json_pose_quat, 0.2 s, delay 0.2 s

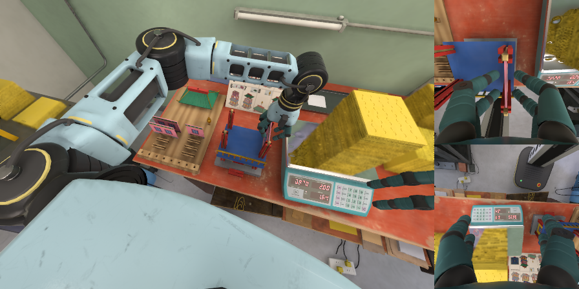R 302 -283 1195, 0 0 -100, -21 98 0, 112, tips 19 -66 131, 19 66 131, -19 66 131, -19 -66 131. L 457 -18 1052, 0 4 -100, 14 -99 -4, 22, tips 19 19 131, 19 -19 131, -19 -19 131, -19 19 131. Base. Head 25 60. Camera 114 26 1469, 45 21 -87, 43 -91 0
{"right": {"position": [0.302, -0.283, 1.195], "rotation": [0.001, 0.108, -0.994, -0.001], "gripper": 0.112, "thumb": [0.019, -0.066, 0.131], "index": [0.019, 0.066, 0.131], "middle": [-0.019, 0.066, 0.131], "ring": [-0.019, -0.066, 0.131]}, "left": {"position": [0.457, -0.018, 1.052], "rotation": [0.020, -0.997, -0.068, 0.000], "gripper": 0.022, "thumb": [0.019, 0.019, 0.131], "index": [0.019, -0.019, 0.131], "middle": [-0.019, -0.019, 0.131], "ring": [-0.019, 0.019, 0.131]}, "base": [0.000, 0.000, 0.000], "head": [0.439, 1.047]}

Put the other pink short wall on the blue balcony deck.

{"right": {"position": [0.302, -0.282, 1.195], "rotation": [0.001, 0.108, -0.994, 0.000]}, "left": {"position": [0.456, -0.014, 1.084], "gripper": 0.023, "thumb": [0.019, 0.020, 0.131], "index": [0.019, -0.020, 0.131]}}
